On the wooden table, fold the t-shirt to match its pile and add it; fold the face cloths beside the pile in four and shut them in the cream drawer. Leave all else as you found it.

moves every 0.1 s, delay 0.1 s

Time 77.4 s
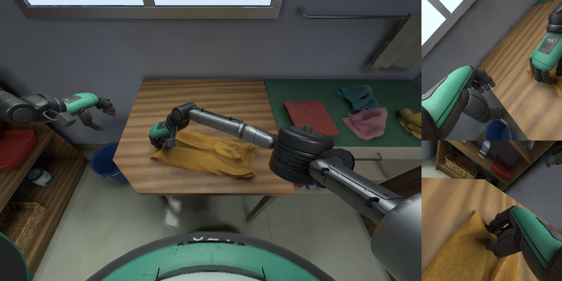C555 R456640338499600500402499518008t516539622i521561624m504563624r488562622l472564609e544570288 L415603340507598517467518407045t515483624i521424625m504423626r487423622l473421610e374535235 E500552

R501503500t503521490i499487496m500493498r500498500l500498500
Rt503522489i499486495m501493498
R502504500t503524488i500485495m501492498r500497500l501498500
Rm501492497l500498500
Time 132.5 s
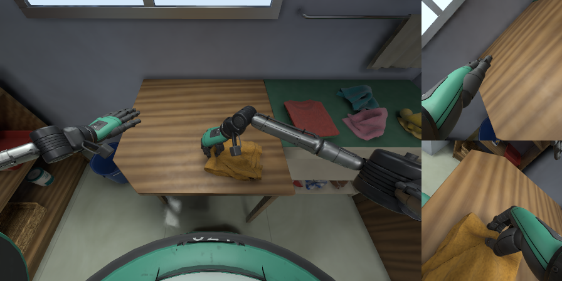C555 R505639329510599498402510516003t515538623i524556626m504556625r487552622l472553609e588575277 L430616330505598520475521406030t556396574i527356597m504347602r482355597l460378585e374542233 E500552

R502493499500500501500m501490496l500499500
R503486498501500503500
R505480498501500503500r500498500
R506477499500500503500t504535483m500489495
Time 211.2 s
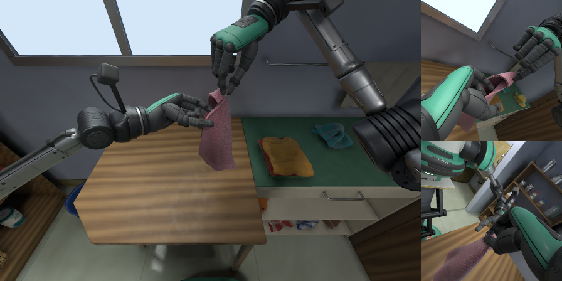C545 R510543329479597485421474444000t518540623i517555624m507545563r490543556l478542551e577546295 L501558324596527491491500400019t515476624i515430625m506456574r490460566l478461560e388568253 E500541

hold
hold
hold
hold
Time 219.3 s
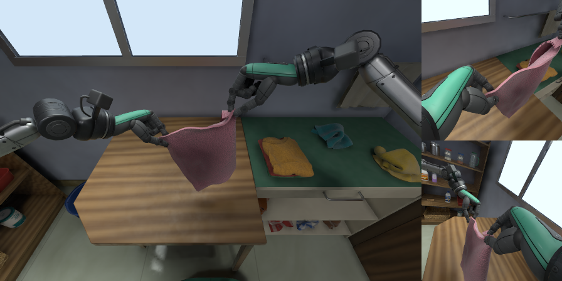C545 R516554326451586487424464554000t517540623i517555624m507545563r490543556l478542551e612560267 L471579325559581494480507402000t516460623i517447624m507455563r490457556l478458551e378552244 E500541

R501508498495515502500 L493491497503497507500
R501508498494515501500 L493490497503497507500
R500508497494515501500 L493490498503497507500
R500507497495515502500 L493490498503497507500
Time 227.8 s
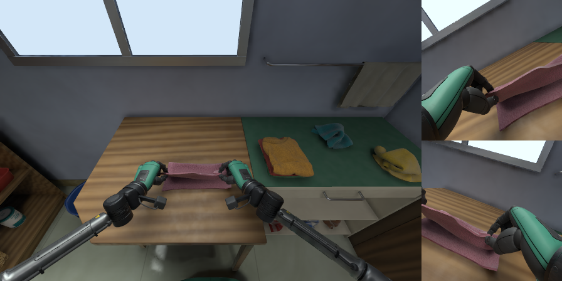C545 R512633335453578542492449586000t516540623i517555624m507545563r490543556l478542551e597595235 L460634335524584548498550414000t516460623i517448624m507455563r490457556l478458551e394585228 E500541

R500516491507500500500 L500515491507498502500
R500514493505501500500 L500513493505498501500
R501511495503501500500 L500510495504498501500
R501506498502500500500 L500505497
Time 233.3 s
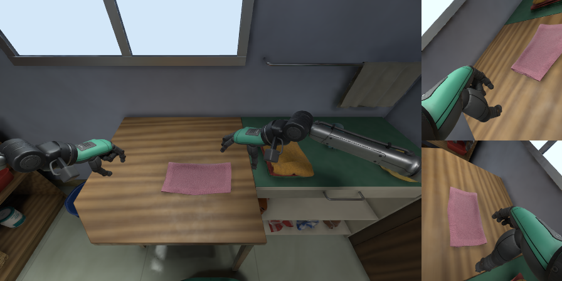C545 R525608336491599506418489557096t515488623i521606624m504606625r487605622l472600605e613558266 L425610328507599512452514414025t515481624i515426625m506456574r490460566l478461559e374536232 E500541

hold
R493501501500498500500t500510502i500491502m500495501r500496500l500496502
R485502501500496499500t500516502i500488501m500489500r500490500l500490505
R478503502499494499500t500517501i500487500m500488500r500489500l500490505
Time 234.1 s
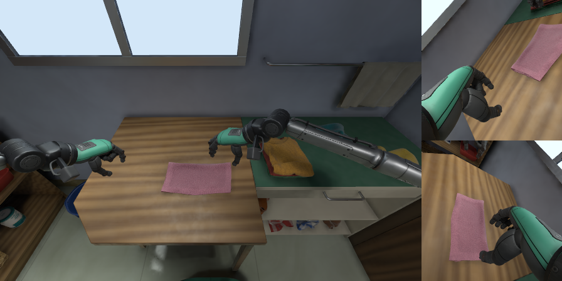C545 R512611337493600504411492545061t515510624i521585626m504587625r488589622l473585609e605561274 L425610328507599512452514414025t515481624i515426625m506456574r490460566l478461559e374535232 E500541

R473507502500492499500i500488500m500488500r500489500l500491500
R474508502500492498500t500502500i500495500m500490500r500488500l500496500
R474508502500492498500t500501500i500495500m500495500r500495500l500498500
R474509502500492499500t501502500m501500500r500495500e476502514
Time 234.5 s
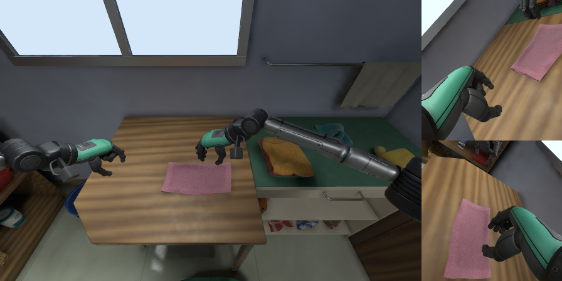C545 R501614338495600502406494534038t515520624i521573625m504573625r488575622l472575609e595564281 L425610328507599512452514414025t515481624i515426625m506456574r490460566l478461559e374536232 E500541

R474510502500491499500t501513497i500492498m500498499
R475510503500492499500t501500500i500499500m500499500
R475510502499492499500t500507498i500496499m500496499
R475510502500493499500t499494502i500503501m500500501
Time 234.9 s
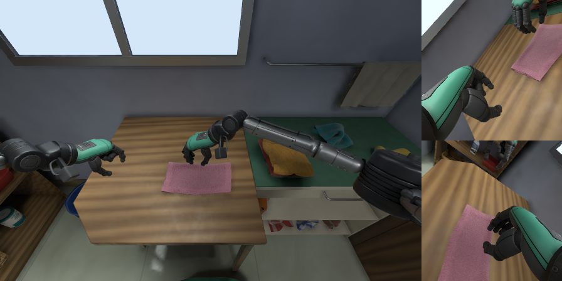C545 R491618339496600501403496523027t516528623i521568624m504572625r488572622l472574609e584565286 L425610328507599512452514414025t515481624i515426625m506456574r490460566l478461559e374535232 E500541

R475510502500493499500
R476512502500494499500t500495501
R476513502501495499500
R477514502501495499500
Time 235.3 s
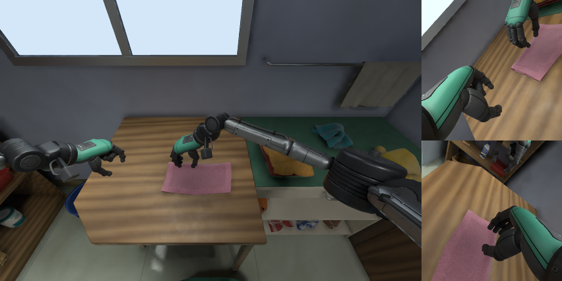C545 R479624340498600499401498512034t515522625i521571625m504572626r488572622l472574609e571567289 L425610328507599512452514414025t515481624i515426625m506456574r490460566l478461559e374535232 E500541

R477515502500494500500
R477516502500494500500
R478515502501495499500
R482512502501496499500
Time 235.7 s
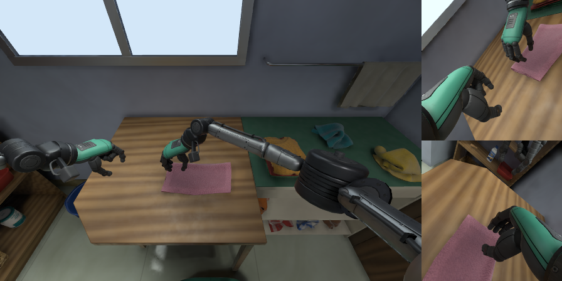C545 R470630341499600499400499504034t515522624i521571625m504572626r488572622l472574609e557569290 L425610328507599512452514414025t515481624i515426625m506456574r490460566l478461559e374535232 E500541

R487509501
R494505500500499500500
hold
hold
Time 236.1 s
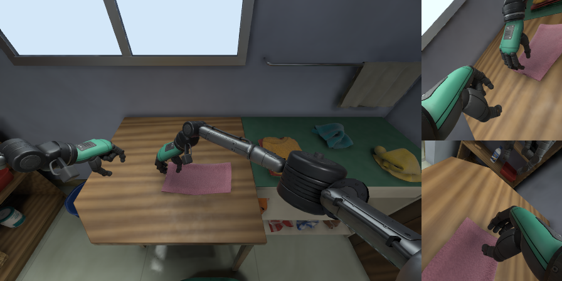C545 R464634341500600499400500500034t515522624i521571625m504572626r488572622l472574609e548569289 L425610328507599512452514414025t515481624i515426625m506456574r490460566l478461559e374535232 E500541

hold
R500507500e498497501
R500515500e494496501
R500518501e492498500
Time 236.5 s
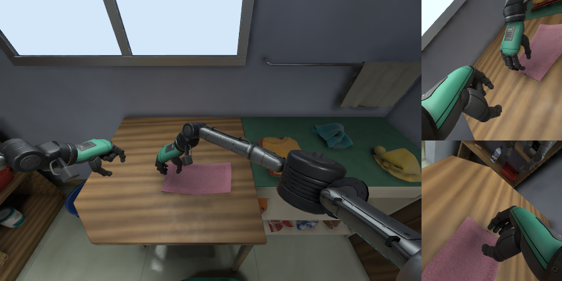C545 R464636342500600499400500500034t515522624i521571625m504572626r488572622l472574609e548569289 L425610328507599512452514414025t515481624i515426625m506456574r490460566l478461559e374536232 E500541

R500517501e491500499
R500510500
R500503500
hold
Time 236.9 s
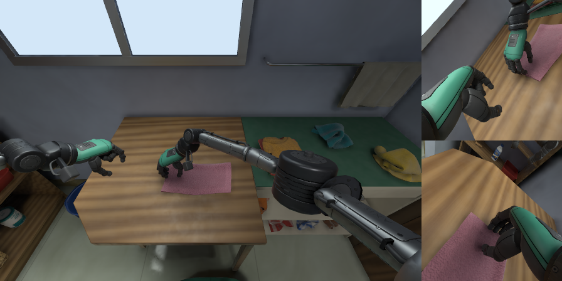C545 R464642342500600499400500500034t515522624i521571625m504572626r488572622l472574609e544568289 L425610328507599512452514414025t515481624i515426625m506456574r490460566l478461559e374535232 E500541

hold
hold
R500501500
R500502500
R500503500
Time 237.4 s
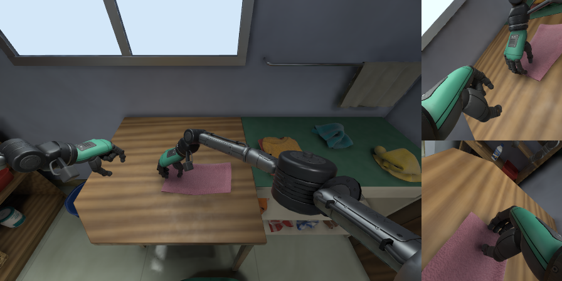C545 R464642342500600499400500500034t515522624i521571625m504572626r488572622l472574609e544568289 L425610328507599512452514414025t515481624i515426625m506456574r490460566l478461559e374535232 E500541

R500503500
R500504499
hold
R500503500i500501500
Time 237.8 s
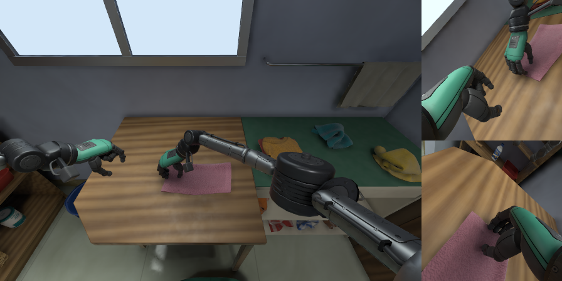C545 R464643342500600500400500500034t515522624i521571625m504571625r488572622l472574609e543569289 L425610328507599512452514414025t515481624i515426625m506456574r490460566l478461559e374535232 E500541

R501503500t500503500i500499500m500498500r500497500l500498500
R502503500t500508499i500496499m500498499r500493500l500493500
R503503500t501517496i500492498m500495498l500494500
R503503500t502528491i500485496m500492498l500495500
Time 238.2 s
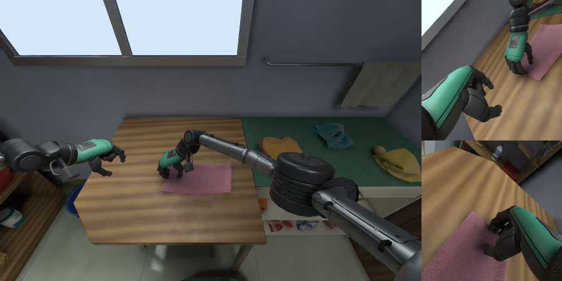C545 R464644342500600500400500500029t515525624i521569625m504570625r488568622l472570609e543569289 L425610328507599512452514414025t515481624i515426625m506456574r490460566l478461559e374535232 E500541

R503503499t503531487i500483495m500491498r500497499
R504503499t503523490i500486496m500492498r500497500l500497500
R504502500i499488496m501493498r500496500l500496500
R504503500t502517492i499487496m501493498r500496500l500496500
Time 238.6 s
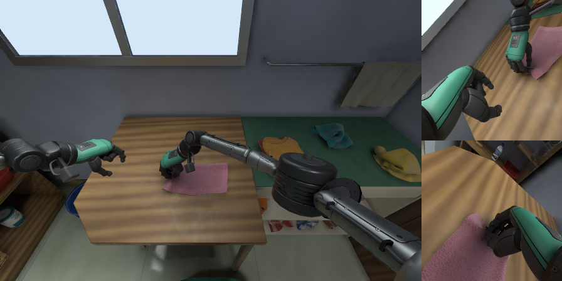C545 R465644342500600500400500500002t517544619i521560623m504563623r488563622l472566609e545569289 L425610328507599512452514414025t515481624i515426625m506456574r490460566l478461559e374535232 E500541

R504503500t502517492i499486496m500492499l500496500
R504503500t502518491i500485495m500492498r499497500
R505504500t503519491i500484495m500492498r499497500l500497500
R505504500500500499500t503521490i499483494m501492497r500497500l500497500
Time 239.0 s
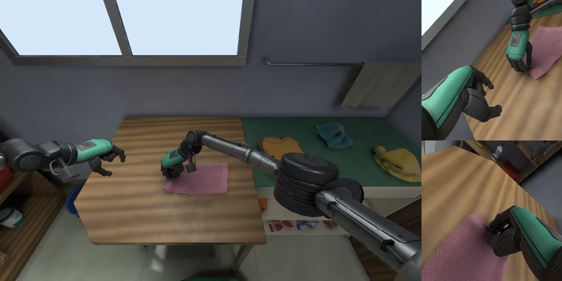C545 R466644342499600500400499500001t517544620i521560624m504561624r487560622l472561609e545569289 L425610328507599512452514414025t515481624i515426625m506456574r490460566l478461559e374535232 E500541

R505504500r500497500
Ri499482493m500491497
Rt503521489r500498500l501499500
Rt503522489i499481493m500491497
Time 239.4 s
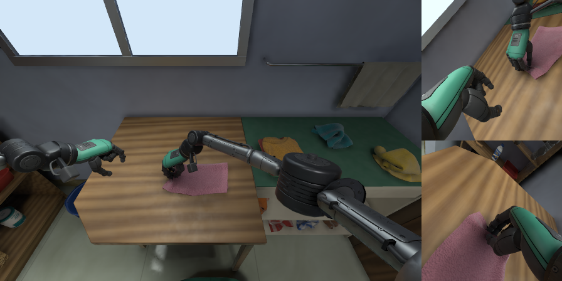C545 R467644342499600500400499500001t517545620i521560625m504560624r487557622l472558609e546570289 L425610328507599512452514414025t515481624i515426625m506456574r490460566l478461559e374535232 E500541

Rr500498500l500499500
Rm500491497l500499500
R503505500t503523488i500480492m501490496r500498500l500498500
hold
Rm501490496
hold
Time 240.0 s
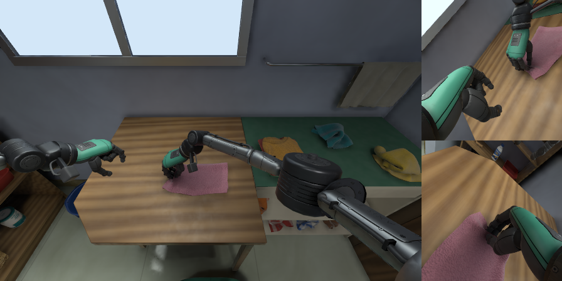C545 R467644342499600500400499500000t517544621i521560625m504559625r487555622l472556609e547569289 L425610328507599512452514414025t515481624i515426625m506456574r490460566l478461559e374535232 E500541

R500499500500500500500
R502497500
R504494499r500499499
R505488499500500501500t502524487i498479492m500490496
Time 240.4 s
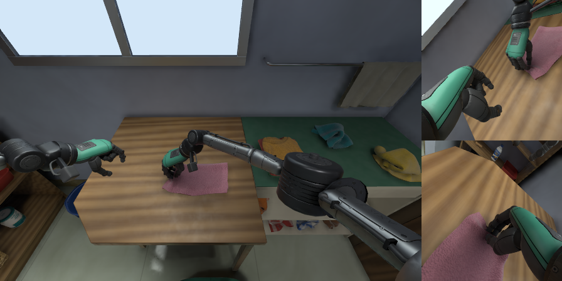C545 R467643342499600500400499500000t517544621i522560625m504559625r487555622l473556609e548569289 L425610328507599512452514414025t515481624i515426625m506456574r490460566l478461559e374535232 E500541

R505481499r500499500
R506479500499499502500l500499500
R508479500499499503500t503525487m501490496r500499500
R510480500500500503500i501478492r500498500
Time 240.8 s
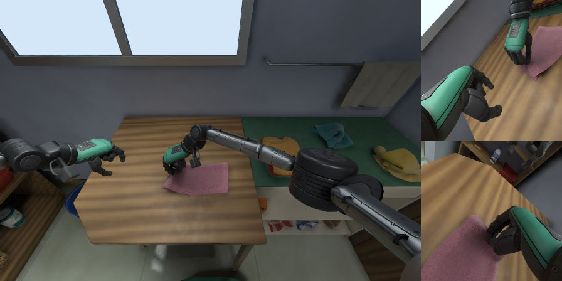C545 R469636342497600500400497499000t516544621i519560625m504558625r487554622l473556609e554568290 L425610328507599512452514414025t515481624i515426625m506456574r490460566l478461559e374535232 E500541

R512480500500500503500l500499500
R514482500499500503500t503526486i499478491m500489495
R515484500499500504500t502527486r500498500l500498500
R516486500500500505500e522497498
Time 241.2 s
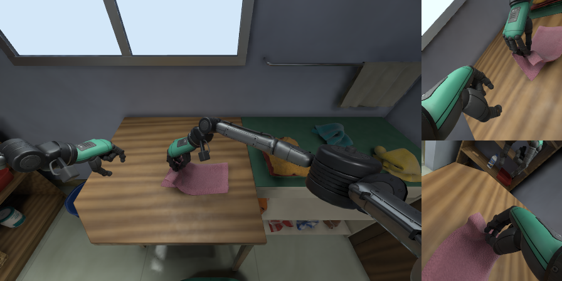C545 R474628342493600500400493499000t517544621i524559626m505558625r487552622l472554609e563566291 L425610328507599512452514414025t515481624i515426625m506456574r490460566l478461559e374535232 E500541

R518489500500500505500t505527486i500477490e523498497
R519490500500500505500
R520492500499500505500
R517493500499500505500i492483492m501488495
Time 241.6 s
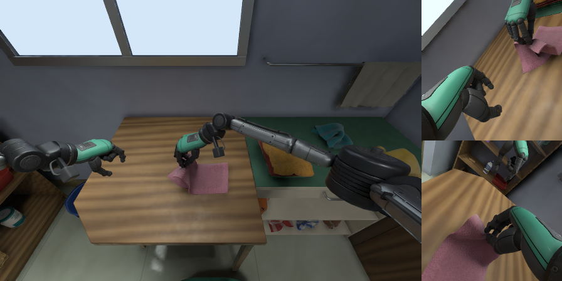C545 R481623342485599500401485500000t515546621i528555625m504558626r487551622l472553609e573566289 L425610328507599512452514414025t515481624i515426625m506456574r490460566l478461559e374535232 E500541

R513496499499500504500i491486494
R507498500i492485493l500499500
Rt506525486i495482492r500499499
Rm500486494
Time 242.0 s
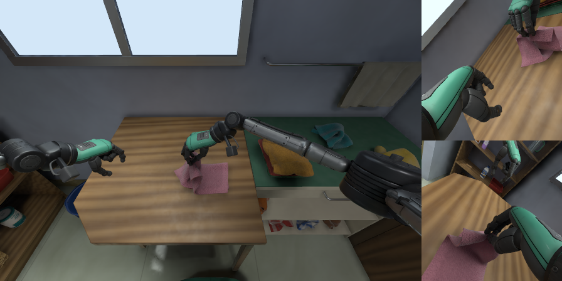C545 R487620342480598500402480500000t512547621i524555625m505559626r487551622l472553609e579567287 L425610328507599512452514414025t515481624i515426625m506456574r490460566l478461559e373535232 E500541

hold
Ri497481491
hold
hold
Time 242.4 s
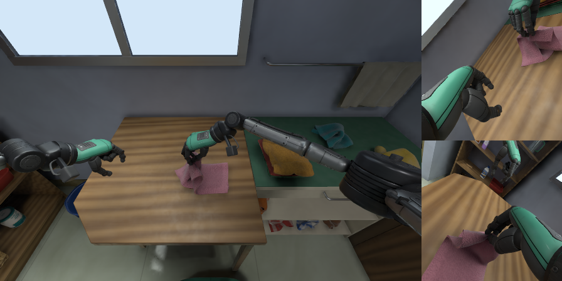C545 R487620342480598499402480500000t510547621i521555625m503559626r487550621l472552609e579567287 L425610328507599512452514414025t515481624i515426625m506456574r490460566l478461559e374535232 E500541

Ri502480491
hold
hold
Rr500499500l500499500
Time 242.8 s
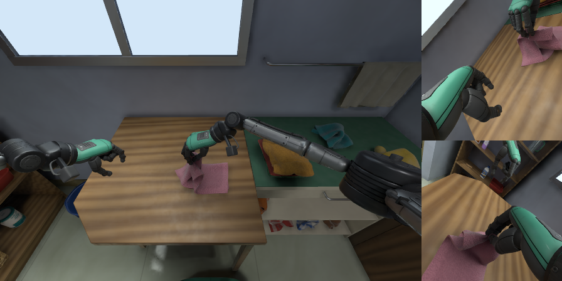C545 R487620342480598499402480500000t509547620i523553625m503560627r487550621l472552609e579567287 L425610328507599512452514414025t515481624i515426625m506456574r490460566l478461559e374535232 E500541

Rt510526486
Rm501484493
hold
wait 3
R494501500500500498500
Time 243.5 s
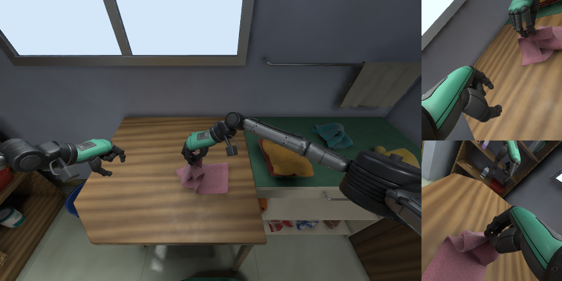C545 R487620342480598499402480500000t509547621i524551624m502560627r487550621l472551609e578567287 L425610328507599512452514414025t515481624i515426625m506456574r490460566l478461559e374535232 E500541

R488503500501500496500
R482505500501500495500
R479507500500500494500
R479508500500500494500
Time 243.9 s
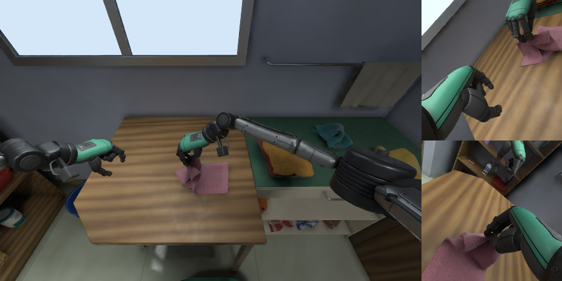C545 R481622342486599500401486500000t509547621i524551624m502560627r487549621l472551609e574566289 L425610328507599512452514414025t515481624i515426625m506456574r490460566l478461559e374535232 E500541

R480510500501500494500
R482511500501500494500
R484513499501500494500
R485515500501500495500
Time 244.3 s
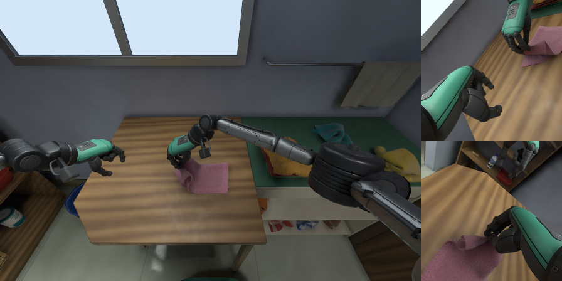C545 R473627342495600500400495499000t509547621i524551624m502560627r487549621l472551609e563565291 L425610328507599512452514414025t515481624i515426625m506456574r490460566l478461559e374535232 E500541

R485517500500500495500
R486518499500500495500
R486518499501500496500
R486518500501500496500
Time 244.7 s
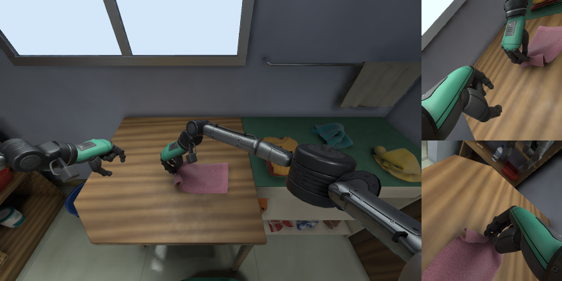C545 R467635342502600500400502499000t510547621i524551624m502560627r487549621l472551609e552566291 L425610328507599512452514414025t515481624i515426625m506456574r490460566l478461559e374535232 E500541

R486516500500500497500
R488512500500500498500
R491509500501500498500
R496505500
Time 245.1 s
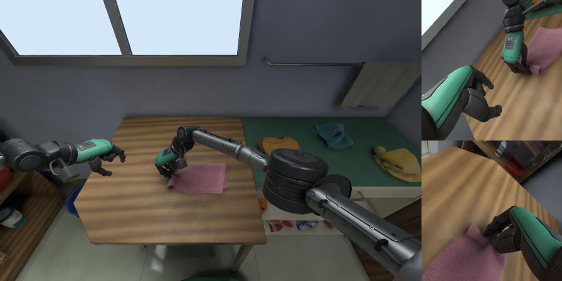C545 R462641342507600500400507499000t510547621i524551624m502560627r487549621l472551609e539567289 L425610328507599512452514414025t515481624i515426625m506456574r490460566l478461559e374535232 E500541

hold
hold
hold
R500498500t509522489i496487494m502487494r500501501l500502500
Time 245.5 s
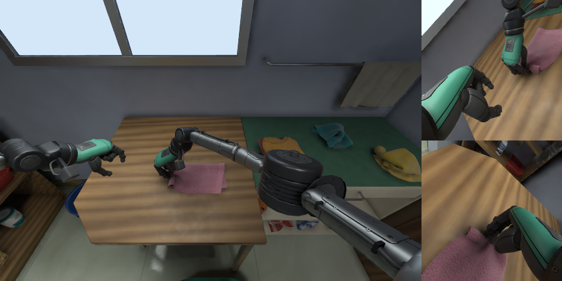C545 R461642342507600500400507499000t510547621i524551624m502560627r487549621l472551609e537567288 L425610328507599512452514414025t515481624i515426625m506456574r490460566l478461559e374535232 E500541

R500496500t507505497i497498498m502496496r500509501l498509501
Rt506485503i499511501m502506498r500514501l499518501
Rt506477504i499516501m502509498r500517500l500514500
Rt507474505i498518501m501509499r501510499
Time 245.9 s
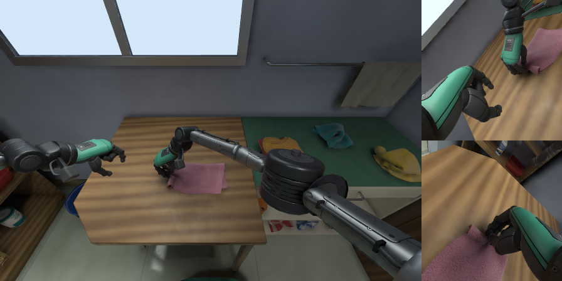C545 R461641342507600501400507499003t511542621i522557625m504563625r487560622l471563610e538566288 L425610328507599512452514414025t515481624i515426625m506456574r490460566l478461559e374535232 E500541

Rt503485502i499511500m500506500r501507499l501506499
Rt500496500i500503500m500502500
hold
Rt499502500m500499500
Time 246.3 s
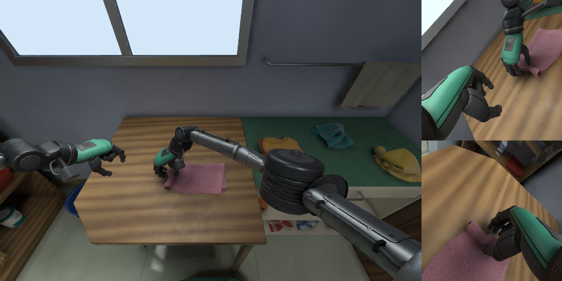C545 R461641342507600500400507499032t516523625i521570625m504570625r488569621l472571609e538566288 L425610328507599512452514414025t515481624i515426625m506456574r490460566l478461559e374535232 E500541

R500496500t500499500i500501500m500501500r500503500l501502500
R500489500t500499500e507493505
R500482500t500496500i500504500m500505500r500505500l500505500
R500478500i500504500m500504500l500504500
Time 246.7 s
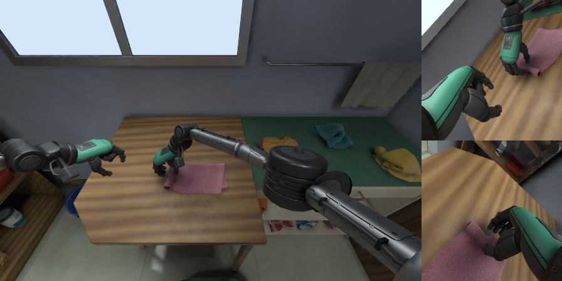C545 R461638342507600501400507499033t515523625i521571625m504571625r488572621l473573609e539565289 L425610328507599512452514414025t515481624i515426625m506456574r490460566l478461559e374535232 E500541

R502479500t500496500i500504500m500504500r500504500l500505500
R504481499499501501500t500496500i500504500m500503500r500504500l500504500
R508482500499501502500t500496500i500504500m500504500r500504500l500504500
R513483500500501503500t500495500i500504500m500504500r500504500l500504500
